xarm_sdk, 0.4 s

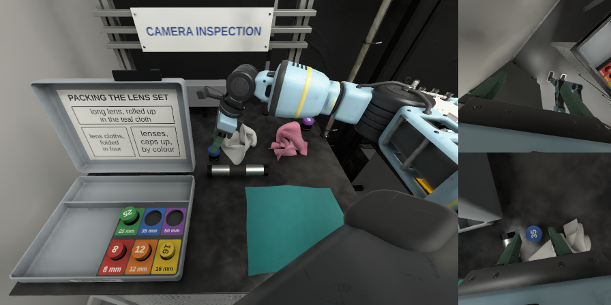R 606 -222 69, 20 32 -93, 85 -52 0, 56. L 399 473 283, 0 0 -100, 0 -100 0, 110. Base. Head -30 45. Camera 201 -41 464, 61 -35 -71, -50 -87 0
right.set_servo_cartesian([606.1, -222.0, 69.1, -179.9, -22.3, 58.7])
right.set_gripper_position(429)
left.set_servo_cartesian([399.5, 473.4, 282.9, -180.0, 0.0, 0.1])
left.set_gripper_position(850)
base.move(0.0, 0.0, 0.0)
head.move(-29.9, 45.0)

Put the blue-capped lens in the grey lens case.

right.set_servo_cartesian([607.4, -222.0, 43.8, -180.0, -22.3, 58.7])
left.set_servo_cartesian([399.5, 473.5, 282.9, -180.0, 0.0, 0.1])
base.move(0.0, -0.1, 0.0)
